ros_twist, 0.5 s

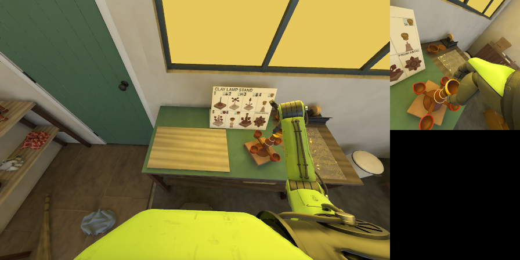R 511 -422 1081, 1 6 -100, 33 -94 -6, 36, tips 15 20 124, 23 71 125, 6 71 125, -10 43 56. Base. Camera 121 2 1638, 56 2 -83, 3 -100 0

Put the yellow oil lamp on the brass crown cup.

twist: {linear: {x: 0.000, y: 0.000, z: -0.011}, angular: {x: 0.00, y: 0.00, z: 0.02}}
gripper: {position: 0.022}
thumb: {thumb_x: 0.000, thumb_y: 0.000, thumb_z: 0.000}
index: {index_x: 0.000, index_y: 0.000, index_z: 0.000}
middle: {middle_x: 0.000, middle_y: 0.000, middle_z: 0.000}
ring: {ring_x: 0.000, ring_y: 0.000, ring_z: 0.000}
cmd_vel: {linear: {x: 0.000, y: 0.000}, angular: {z: 0.000}}
